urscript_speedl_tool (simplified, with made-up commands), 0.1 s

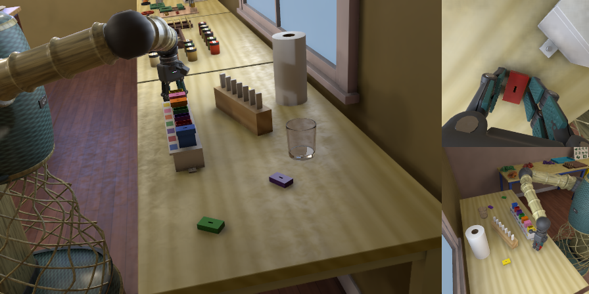R -228 583 1564, 1 100 -1, -82 0 -57, 44. Camera 604, -5 45 89, 99 11 0

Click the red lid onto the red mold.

speedl(in_tool([0.002, -0.001, 0.005, 0.00, 0.00, 0.00]), a=5)
rq_move(199)
